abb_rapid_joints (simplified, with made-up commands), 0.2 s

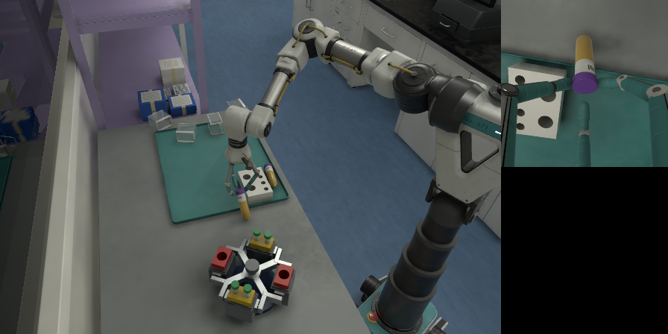R joints 58 97 -84 117 80 -66 67, 347 -566 101, 0 -1 -100, 72 -70 0, 35, tips 0 -24 199, 22 13 200, -19 10 199. Torso joints 445. Base. Camera 955 177 1054, -50 -56 -66, -75 66 1
MoveAbsJ [58.2,96.9,-83.6,117.1,80.4,-66.1,66.8], v10, fine, tool0;
g_MoveTo 34.8;
Set_thumb [0.0,-24.4,199.5];
Set_index [22.0,13.3,199.5];
Set_middle [-18.5,10.4,198.7];
Set_torso [445.2];
Set_base [0.0,0.0,0.0];

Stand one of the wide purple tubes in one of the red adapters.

MoveAbsJ [60.2,97.3,-79.9,122.0,81.7,-71.5,70.6], v200, fine, tool0;
g_MoveTo 31.2;
Set_thumb [0.0,-22.9,199.0];
Set_index [19.9,11.0,198.8];
Set_middle [-19.1,11.0,198.8];
Set_base [-0.1,0.0,0.0];
